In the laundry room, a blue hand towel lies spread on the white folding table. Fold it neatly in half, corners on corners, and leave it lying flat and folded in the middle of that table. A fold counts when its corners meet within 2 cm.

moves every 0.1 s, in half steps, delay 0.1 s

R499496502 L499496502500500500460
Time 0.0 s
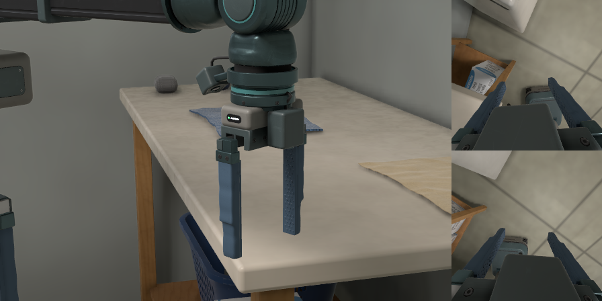C513 R452574373500600500430500429080e433511391 L512574434500600500430500429080e493511451

L499496516500498500460
L498496539498496499460
L499496568498494496460
L497496593498492496470
L498496609499490497500
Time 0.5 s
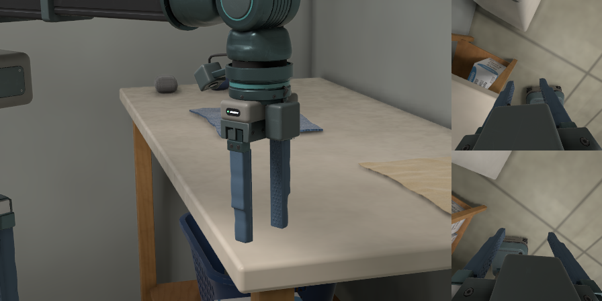C513 R452574373500600500430500429080e433511391 L512574447502600499433501426033e491511464

L498496613499490497500
L499496612498490496500
L499496612498490496500
L499496612498490496500
L497496610498490496500
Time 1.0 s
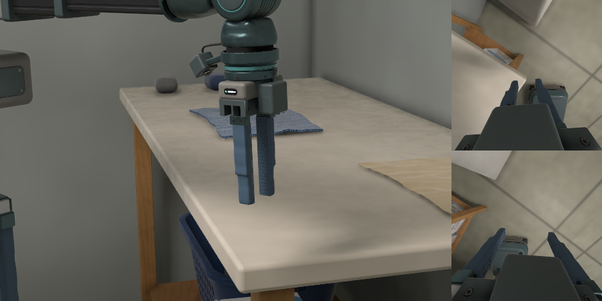C513 R452574373500600500430500429080e433511391 L512574477505600497440501420032e487511493

L497496610499490497500
L497496610501490496500
L499496612499490494500
L497496610498490496500
L498496609499490497500
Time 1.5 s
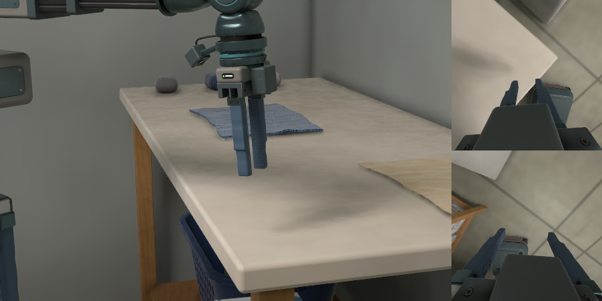C513 R452574373500600500430500429080e433511391 L511574508509600496448501414032e482511520

L499496612499488497500
L499496612499488497500
L497496610499490494500
L497496610499490494500
L497496610499490497500
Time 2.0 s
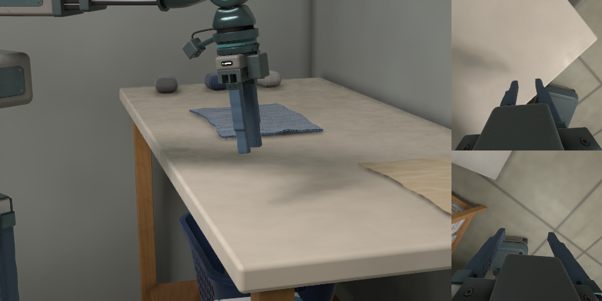C513 R452574373500600500430500429080e433511391 L511574538512599495457501410032e478511545

L499496612499490497500
L500496610501490496500
L498496609501490496500
L498496609498490496500
L497496610498490496500
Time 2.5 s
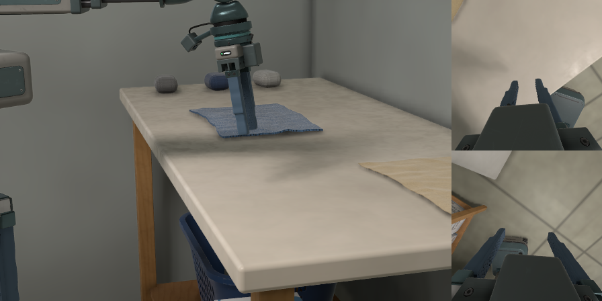C513 R452574373500600500430500429080e433511391 L511573568516599495466500406032e476511570

L497496610501490496500
L499496612501488496500
L499496612499488497500
L497496610499490497500
L497496610498490496500
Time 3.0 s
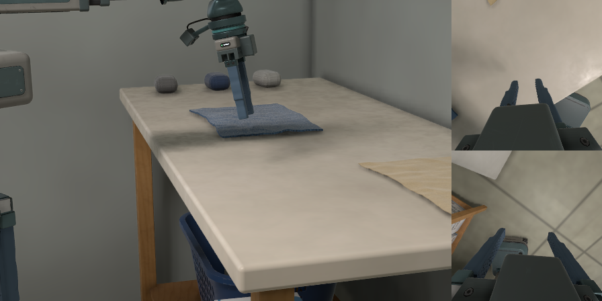C513 R452574373500600500430500429080e433511391 L511573596519598495475500403032e475511589

L497496610499490494500
L497496610501490496500
L499496612499490497500
L499496612499490497500
L497496610499490497500
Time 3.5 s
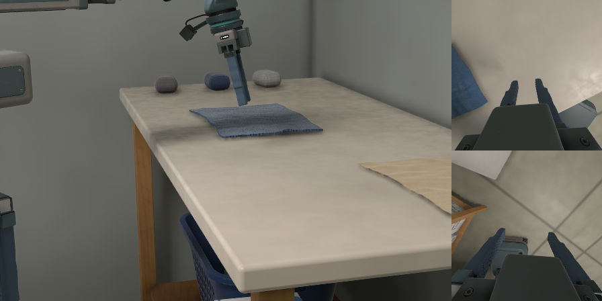C513 R452574373500600500430500429080e433511391 L511572629523597495485499401032e474511619

L497494610498488496500
L497494610499488494500
L499494612501490496500
L497496610499490497500
L497496610499490497500
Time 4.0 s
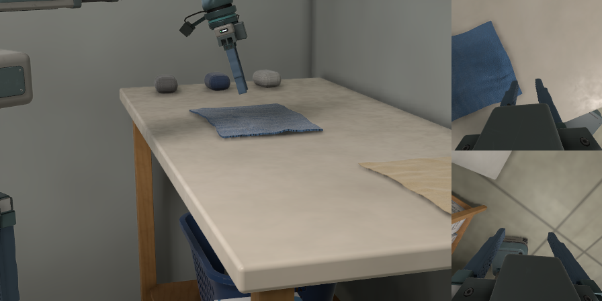C513 R452574373500600500430500429080e433511391 L511572659527596496495497400032e475511645

L497494610499490497500
L499494612498490496500
L498494613498488496500
L497494610499488497500
L497494610501490496500
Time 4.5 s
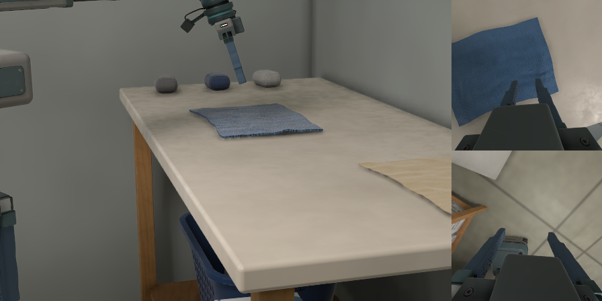C513 R452574373500600500430500429080e433511391 L510571690530595497505495400032e475511672

L497494610501490496500
L497494610498490496500
L497494610498490496500
L497494610498490496500
L497494608499490497500
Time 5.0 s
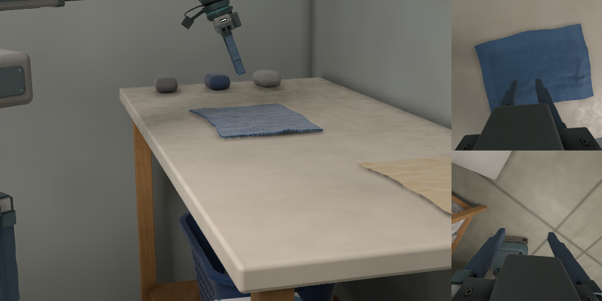C513 R452574373500600500430500429080e433511391 L510570720534594498514493401032e475511700

L497494610499490497500
L497494610498488496500
L498494594499490497500
L497494574499492497500
L499494542
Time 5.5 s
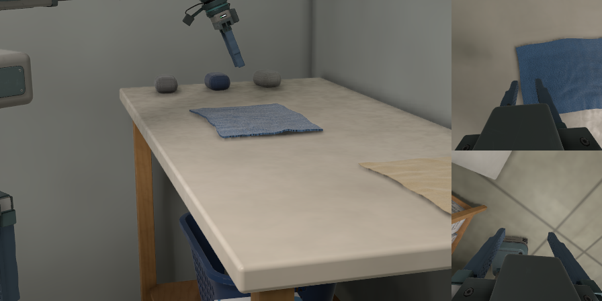C513 R452574373500600500430500429080e433511391 L510570745536593500521491403032e475511721

L496494517501498498500
hold
hold
hold
hold
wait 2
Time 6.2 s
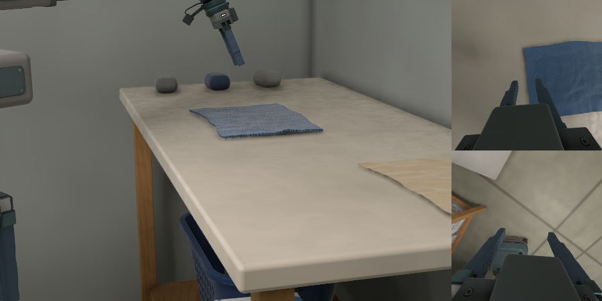C513 R452574373500600500430500429080e433511391 L510570749537593500523491403032e474511726

hold
R498500499 L498498499
R498508499e500510500 L498506499e500510500
R498524499e500526500 L498522499e500526500
R498540499e500538500 L498538499e502538501
R498552499e499544502 L498550499e504544501
R498558499e499544502 L498556499e509544501
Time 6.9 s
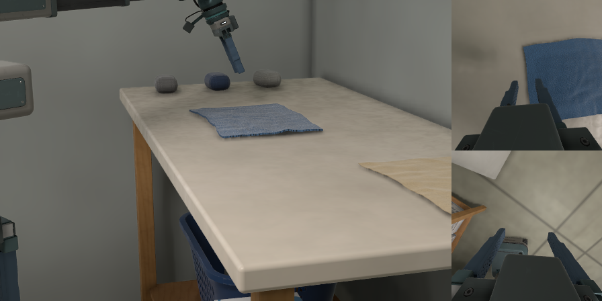C513 R452582373500600500430500429080e433519390 L510578749536593500523491403032e475519726

R497556501e499544502 L497552501e506544502
R497554501e499544502 L497550501e502544501
R498550499e500544500 L496544499e497544501
R498538499e500540500 L498532499e493540500
R498520499 L498514499e496522499
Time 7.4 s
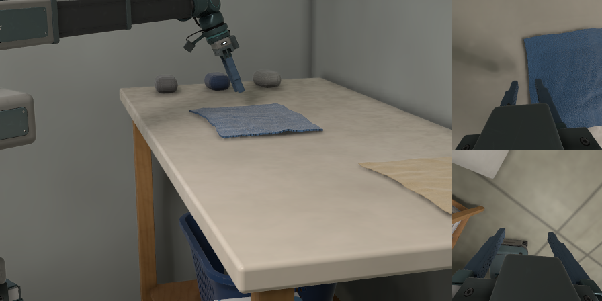C513 R452594373500600500430500429080e433531390 L510590749537593500523491403032e475531726

hold
hold
hold
hold
L488504490498502511500
L480510480496502521500
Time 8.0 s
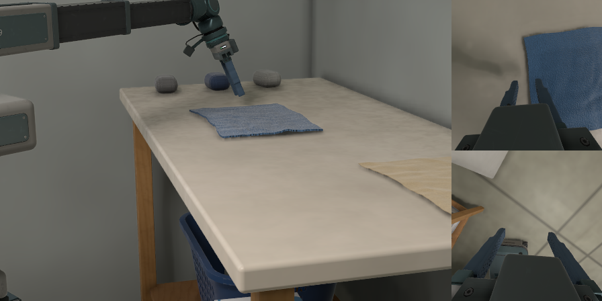C513 R452594373500600500430500429080e433532390 L509590749536593500523491403032e475532726

L487506484496502517500
L494500494
hold
hold
L498496499
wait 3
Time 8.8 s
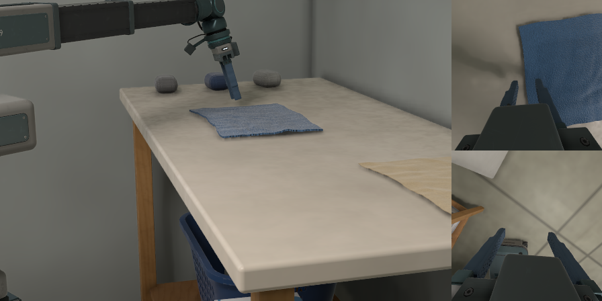C513 R452594373500600500430500429080e433532390 L507592746527596498522491403032e478532725

R498502499 L498500499
R498514499e499516502 L498512499e499516502
R497526501e499528502 L498524499e499528502
R497528501e499530502 L498526499e499530502
R498518499e500520500 L497516501e499520502
L497502501
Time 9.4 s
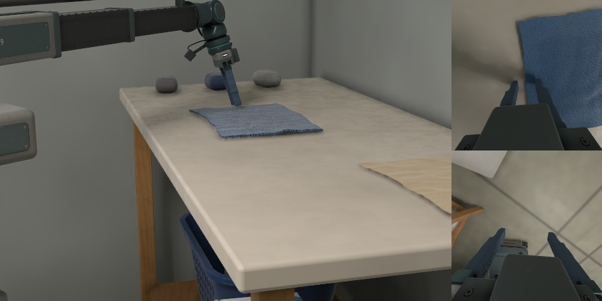C513 R452600373500600500430500429080e433537391 L507598746527596498522491403032e478537725

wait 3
L498496499
hold
R498500499 L498498499
R498502499 L498500499
hold
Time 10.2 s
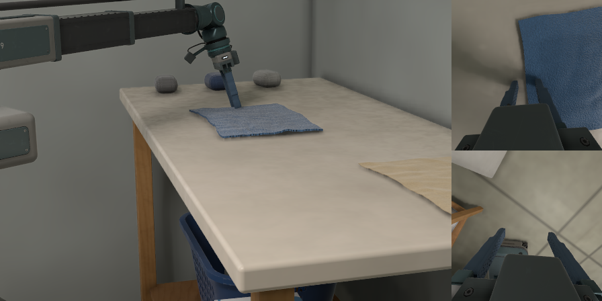C513 R452600373500600500430500429080e433538390 L507598746527596498522491403032e478538725

hold
R499498502
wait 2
L499498497498500499497
L501498496
L500500493
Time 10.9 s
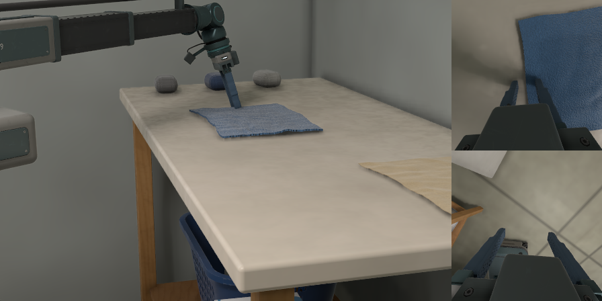C513 R452600373500600500430500429080e433538391 L507598746528596498522492403032e477538725

L501500491499500502500
L500498488497500501496
L500498488
L502498489497500501497
L503498488
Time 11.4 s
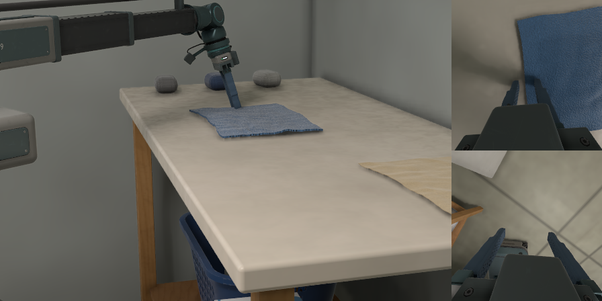C513 R452600373500600500430500429080e433538391 L507598745528596498523492403025e477538724

L503498488499500502497
L503498488
L503498492498500499497
hold
L501498498500500500497
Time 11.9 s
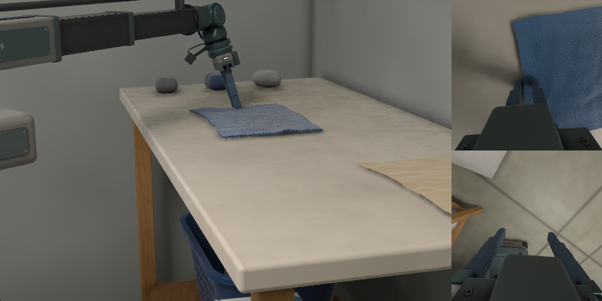C513 R452600373500600500430500429080e433538391 L508598744528596498523491403019e478538723

hold
L500500500502500501497
L500500500514500504500
L499500502527500506500
L500500500533500507500
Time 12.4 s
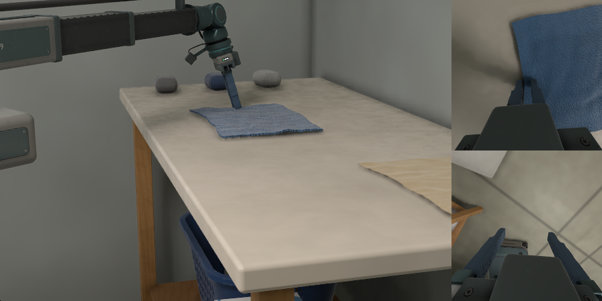C513 R452600373500600500430500429080e433538391 L508598743526596507523500403015e479538717

L501496498532500509500
R499498502 L501492496532500509500
L503488492533500507497
L504482486535500508500
L503474481533500507500
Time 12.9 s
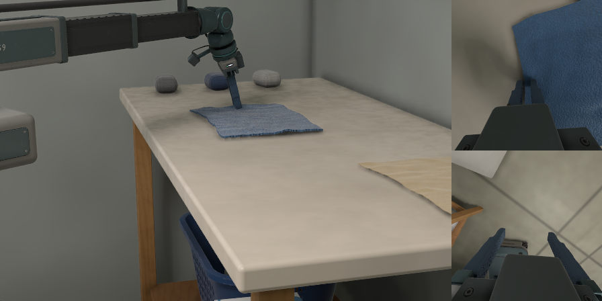C513 R452601373500600500430500429080e433538391 L508596742519592535522531407013e482538699

R498498499 L504468476533500507500
L505464470533500507497
L508462458533500507500
L510460447532500506497
L513468432523500505500
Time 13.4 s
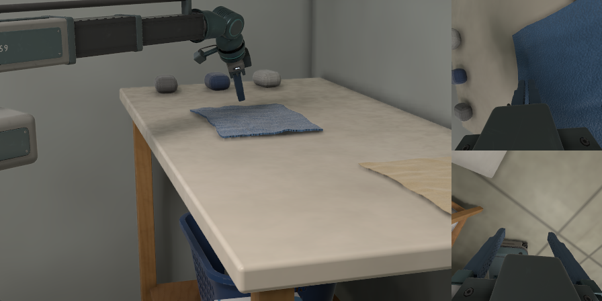C513 R452600373500600500430500429080e433538391 L511587732513578561518558421000e486538675

L516478420515500503500
L518482417511500502500
L518486417509500501500
L518488417506500502500
L518490417504500501500
